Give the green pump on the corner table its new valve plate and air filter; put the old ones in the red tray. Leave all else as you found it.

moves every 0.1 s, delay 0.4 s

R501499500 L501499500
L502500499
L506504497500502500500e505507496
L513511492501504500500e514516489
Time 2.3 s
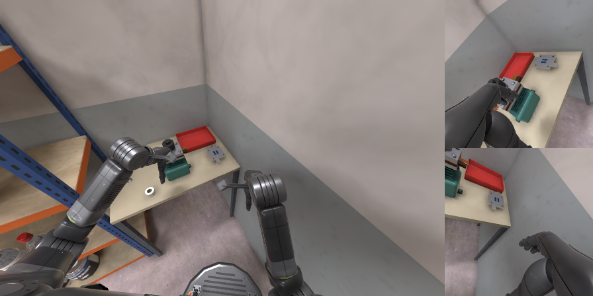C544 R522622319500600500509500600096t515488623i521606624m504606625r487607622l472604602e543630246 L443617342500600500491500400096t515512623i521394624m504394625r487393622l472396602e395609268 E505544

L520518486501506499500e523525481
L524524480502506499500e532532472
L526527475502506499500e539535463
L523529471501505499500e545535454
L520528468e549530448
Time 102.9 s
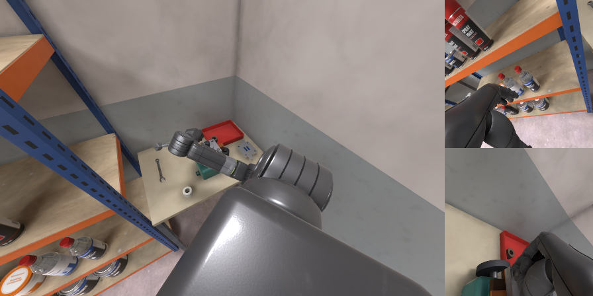C547 R465628373515595527492474596000t521545580i517548625m506544574r490540567l478539560e530619321 L400640230500600500580500441096t515512623i521394624m504394625r487393622l472396602e469630170 E442547

R519498509i500501500e521495504
R510499516i500501500
R499500515
R492499512i500499500
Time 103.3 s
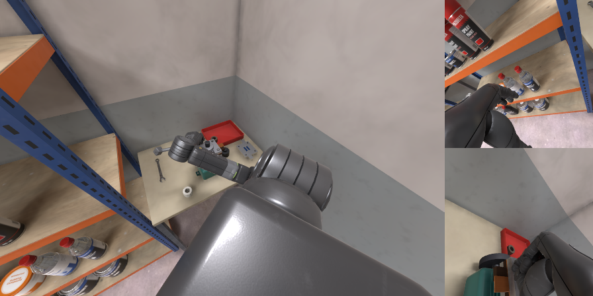C547 R469628369515595527492474596000t521545580i517547624m506544574r490540567l478539560e534620319 L400640231500600500580500441096t515512623i521394624m504394625r487393622l472396602e469630171 E442547

R487499507i500500501
R486499505i500502501
R486500500i500499500
R487500495i500498499
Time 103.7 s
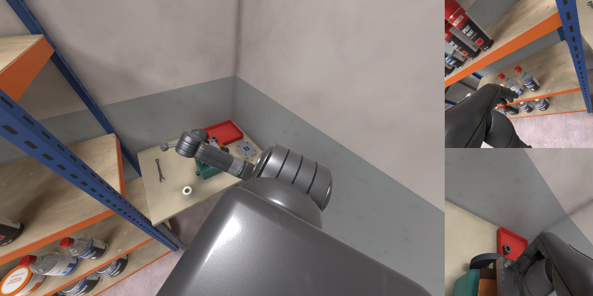C547 R470628375516595527492474596000t521545580i517548625m506544574r490540567l478539560e536618321 L400640230500600500580500441096t515512623i521394624m504394625r487393622l472396602e469630170 E442547

R491500490i500497499
R495500487
R500499484i500499500
R504499484i500499500
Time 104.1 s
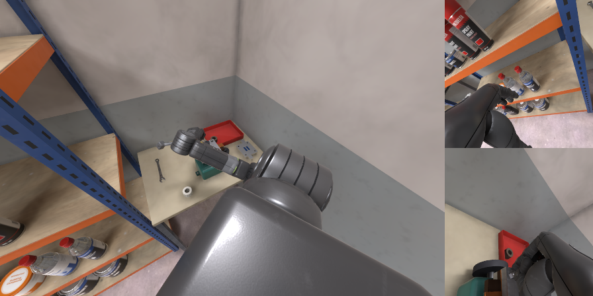C547 R466628375515595527492474596000t521545580i517550625m506544574r490540567l478539560e531618322 L400640230500600500580500441096t515512623i521394624m504394625r487393622l472396602e469630170 E442547

R512499490
R519500500
R518499510
R510499516i500501500e512494507
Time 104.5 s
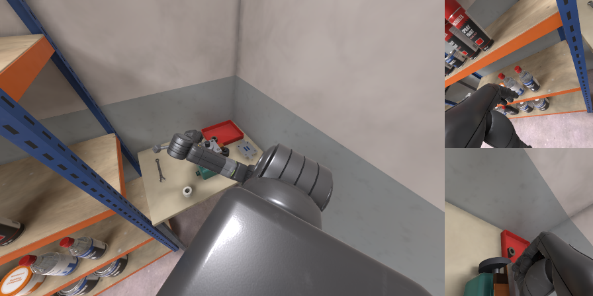C547 R465628370515595527492474596000t521545580i517548625m506544574r490540567l478539560e531620320 L400640230500600500580500441096t515512623i521394624m504394625r487393622l472396602e469630170 E442547

R499499515
R492499511500500500500
R487499507
R486500505i499503501
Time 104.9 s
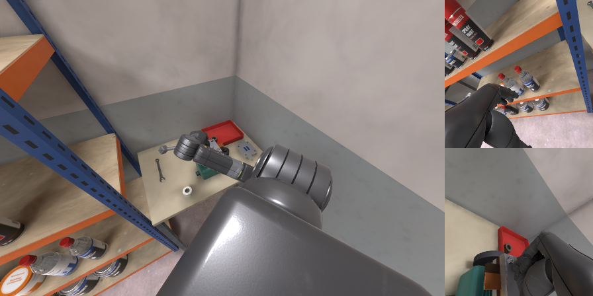C547 R471628372515595527492474596000t521545580i517547624m506544574r490540567l478539560e537619320 L400640230500600500580500441096t515512623i521394624m504394625r487393622l472396602e469630170 E442547

R486500500i499503501
R488500495
R492499490
R496500487i501496499
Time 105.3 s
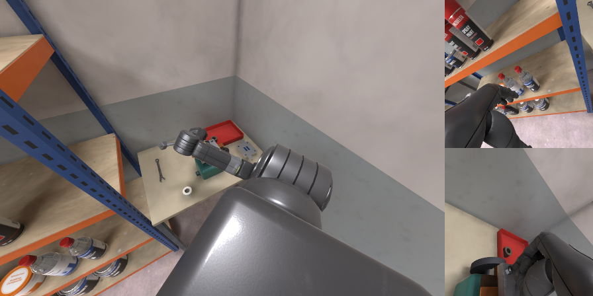C547 R468627376515595527492474596000t521545580i517550625m506544574r490540567l478539560e533618322 L400640230500600500580500441096t515512623i521394624m504394625r487393622l472396602e469630170 E442547

R499499485
R503500484i501495499
R512499489i501492498
R521499497i501490497
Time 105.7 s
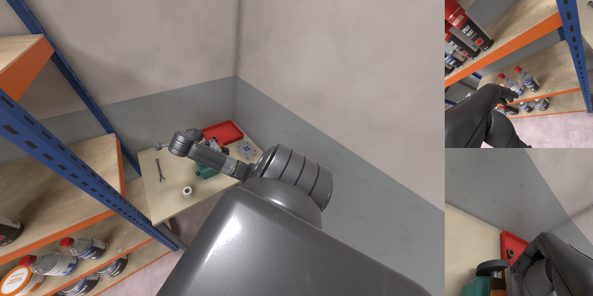C547 R465628373515595527492474596000t521545580i516552626m506544574r490540567l478539560e531619321 L400640230500600500580500441096t515512623i521394624m504394625r487393622l472396602e469630170 E442547

R519498509i500498499
R511499516i500501500
R499500515e501495508
R492499511
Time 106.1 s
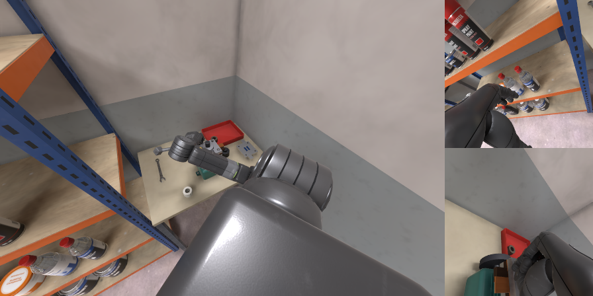C547 R469628369515595527492474596000t521545580i518547624m506544574r490540567l478539560e535620319 L400640230500600500580500441096t515512623i521394624m504394625r487393622l472396602e469630170 E442547

R487499508
R486500505i499502501
R485501500i499502501
R487502494i499502501
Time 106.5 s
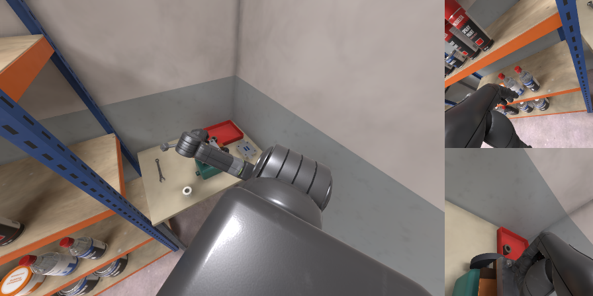C547 R470627375515595527492474596000t521544580i518546624m506544574r490540567l478539560e536618321 L400640230500600500580500441096t515512623i521394624m504394625r487393622l472396602e469630170 E442547

R490501490
R495501487
R499499484
R503499484
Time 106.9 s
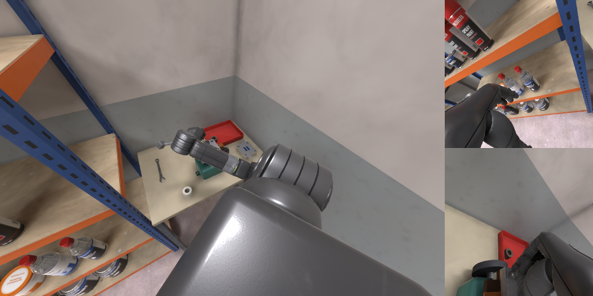C547 R466627375515595527492474596000t521544580i517549625m506544574r490540567l478539560e531618322 L400640230500600500580500441096t515512623i521394624m504394625r487393622l472396602e469630170 E442547

R513499489i500498499
R521499498i501495499
R519499509
R510499516
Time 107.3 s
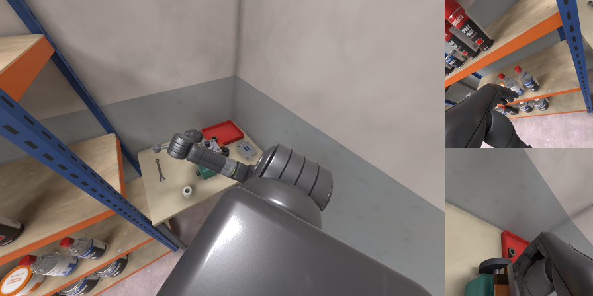C547 R465628370515595527492474596000t521545580i516552626m506544574r490540567l478539560e531620320 L400640230500600500580500441096t515512623i521394624m504394625r487393622l472396602e469630170 E442547

R499500515
R492499512i500501500
R487499508i500501500
R486499505i500499500e489498506
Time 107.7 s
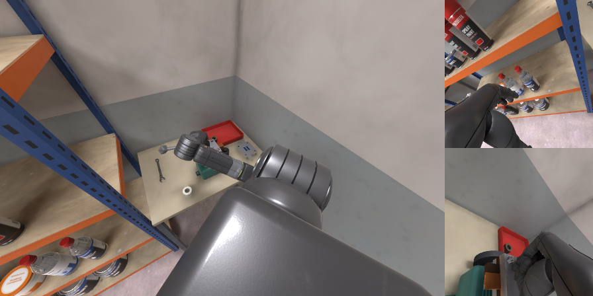C547 R471628372515595527492474596000t521545580i517547624m506544574r490540567l478539560e537619320 L400640231500600500580500441096t515512623i521394624m504394625r487393622l472396602e469630171 E442547

R485500499i500499500
R487500494i500496499
R491500490i500497499
R495500487
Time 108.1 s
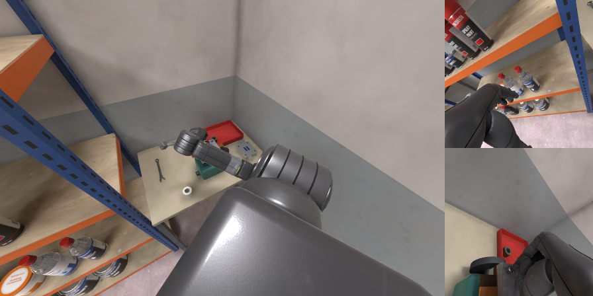C547 R467628376515595527492474596000t521545580i517550625m506544574r490540567l478539560e533618322 L400640230500600500580500441096t515512623i521394624m504394625r487393622l472396602e469630170 E442547

R500499484
R503499484
R513499490i500497499
R520499499i500499500
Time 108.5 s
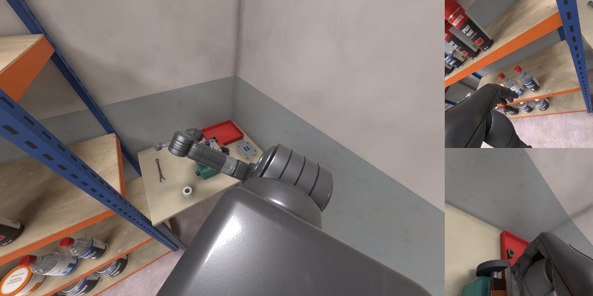C547 R465628373515595527492474596000t521545580i517548625m506544574r490540567l478539560e531619321 L400640230500600500580500441096t515512623i521394624m504394625r487393622l472396602e469630170 E442547

R518499509i500501500
R510499515
R503500512
R500499506i500499500
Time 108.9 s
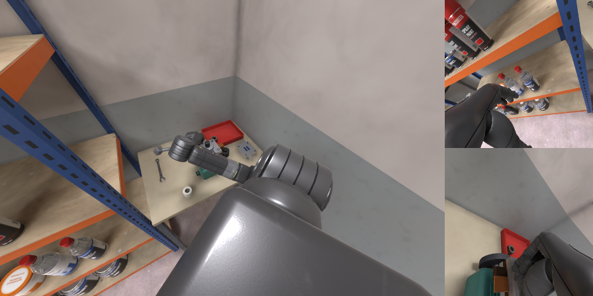C547 R469628369515595527492474596000t521545580i517547624m506544574r490540567l478539560e535619320 L400640230500600500580500441096t515512623i521394624m504394625r487393622l472396602e469630171 E442547

hold
Ri500499500
Ri500501500
Ri500501500
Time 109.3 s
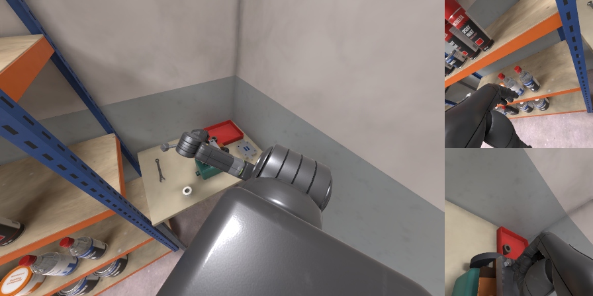C547 R472628373515595527492474596000t521545580i517548624m506544574r490540567l478539560e537618320 L400640230500600500580500441096t515512623i521394624m504394625r487393622l472396602e469630170 E442547

R499500500
R497500501
R493500504
R489499506
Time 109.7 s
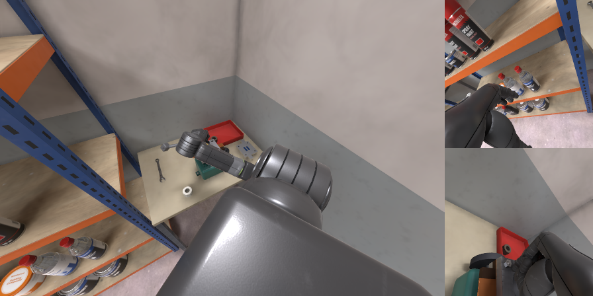C547 R472628373515595527492474596000t521544580i518546624m506544574r490540567l478539560e537618320 L400640230500600500580500441096t515512623i521394624m504394625r487393622l472396602e469630170 E442547

R487499506e490498507
R485500503i500502501
R485502498i500502501
R488502493i499503501
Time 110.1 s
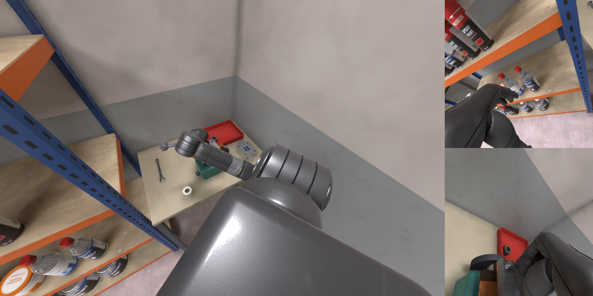C547 R470628375516595527493474596000t521544580i518545624m506544574r490540567l478539560e535618321 L400640230500600500580500441096t515512623i521394624m504394625r487393622l472396602e469630171 E442547

R493502488i499501500
R498500486
R501499483
R508499486i501496499
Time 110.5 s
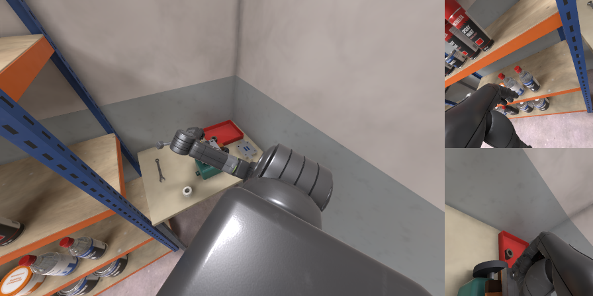C547 R465628374515595527492474596000t521545580i517550625m506544574r490540567l478539560e531618322 L400640230500600500580500441096t515512623i521394624m504394625r487393622l472396602e469630170 E442547

R518499493i501492498
R521499504i500497499
R515499513
R505499516
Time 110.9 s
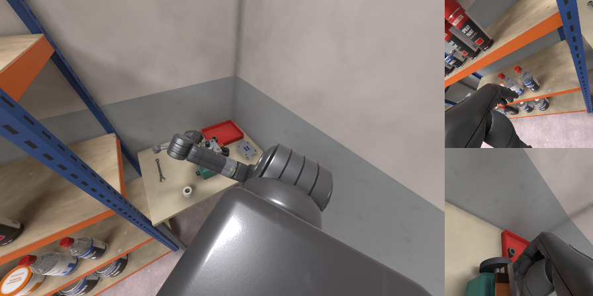C547 R466628369515595527492474596000t521545580i517550625m506544574r490540567l478539560e532619320 L400640230500600500580500441096t515512623i521394624m504394625r487393622l472396602e469630170 E442547

R495499514
R489500509i500501500
R486499506
R485499502
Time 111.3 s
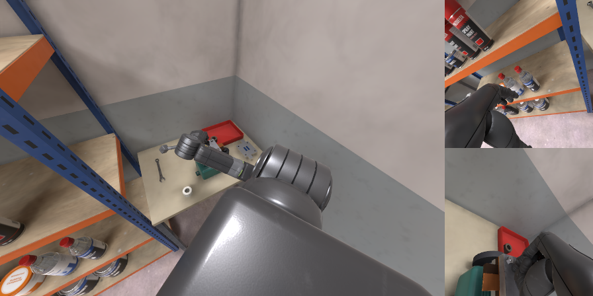C547 R471628374515595527492474596000t521545580i517547624m506544574r490540567l478539560e537618320 L400640230500600500580500441096t515512623i521394624m504394625r487393622l472396602e469630170 E442547

R485500497i500503501
R489500492i500497499
R493500488e497501499
R498499486i501495499
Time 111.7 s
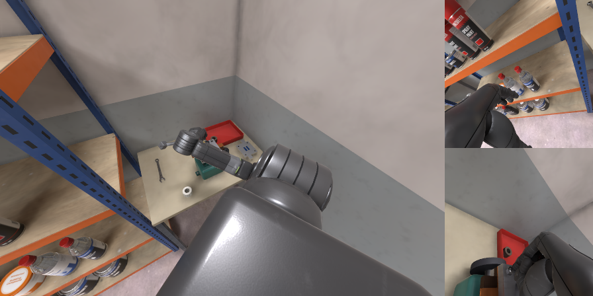C547 R467627376515595527492474596000t521545580i517550625m506544574r490540567l478539560e533618322 L400640230500600500580500441096t515512623i521394624m504394625r487393622l472396602e469630170 E442547

R501499484
R507500487i499500500
R516500494i500499500
R520499504
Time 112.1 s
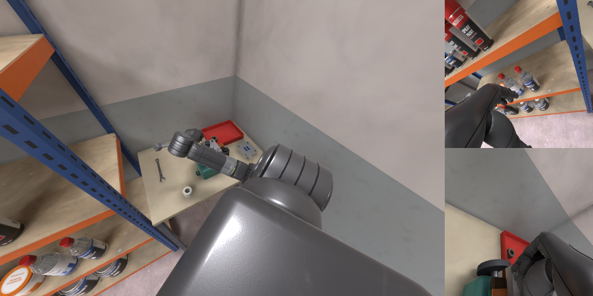C547 R465628372515595527492474596000t521545580i517548624m506544574r490540567l478539560e531619321 L400640230500600500580500441096t515512623i521394624m504394625r487393622l472396602e469630170 E442547

R515499513
R505499516i500501500
R496499514
R489499509
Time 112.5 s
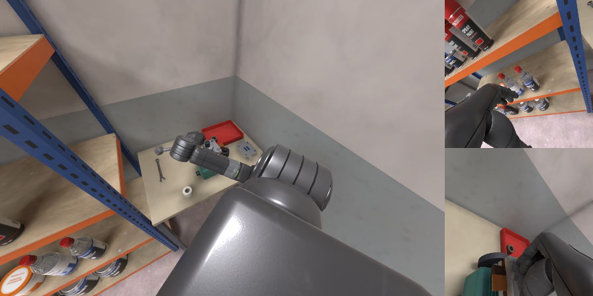C547 R470628370515595527492474596000t521545580i517547624m506544574r490540567l478539560e536619320 L400640230500600500580500441096t515512623i521394624m504394625r487393622l472396602e469630171 E442547

R486499506
R484500502i500502501
R484501497i499502501
R488502492
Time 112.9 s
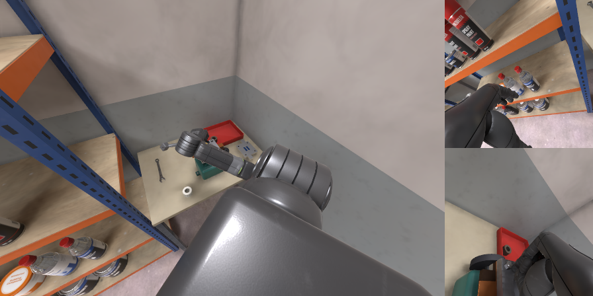C547 R470628375516595527492474596000t521544580i518546624m506544574r490540567l478539560e535618322 L400640230500600500580500441096t515512623i521394624m504394625r487393622l472396602e469630170 E442547

R493501488i500499500
R498500485
R501499483
R507499487i500499500e509500497
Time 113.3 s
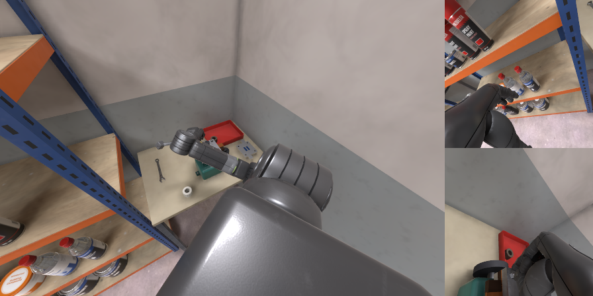C547 R465628375515595527492474596000t521545580i517550625m506544574r490540567l478539560e531618322 L400640230500600500580500441096t515512623i521394624m504394625r487393622l472396602e469630170 E442547

R517499494e519498499
R520499505
R514500513
R504499516
